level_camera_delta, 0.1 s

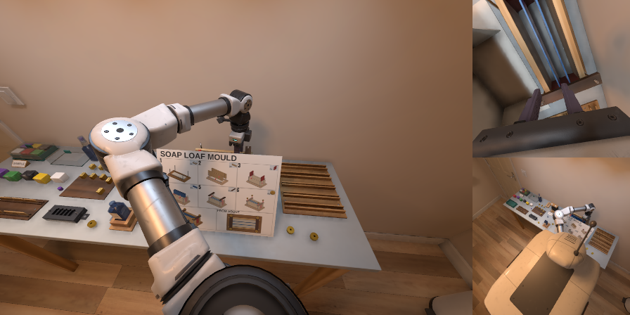R 11 463 525, -1 100 -1, 31 1 95, 40. Base. Camera 1486, 0 68 73, 100 0 0

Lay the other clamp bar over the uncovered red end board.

R490497495500478500500
